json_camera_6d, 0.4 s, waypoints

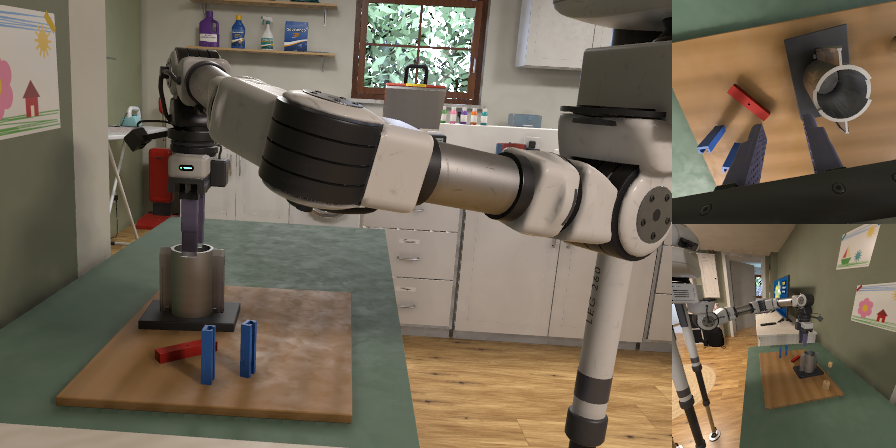R -199 20 876, -6 97 21, -4 -22 98, 38. Base. Camera 372, 5 -98 -21
{"arm": {"position": [-0.199, 0.020, 0.876], "rotation": [-0.997, -0.053, -0.056, -0.044, -0.217, 0.975], "gripper": 0.038}, "base": [0.000, 0.000, 0.000]}

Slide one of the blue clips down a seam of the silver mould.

{"arm": {"position": [-0.158, 0.078, 0.763], "rotation": [-0.998, -0.061, 0.021, 0.034, -0.207, 0.978], "gripper": 0.038}, "base": [0.000, 0.000, 0.000]}
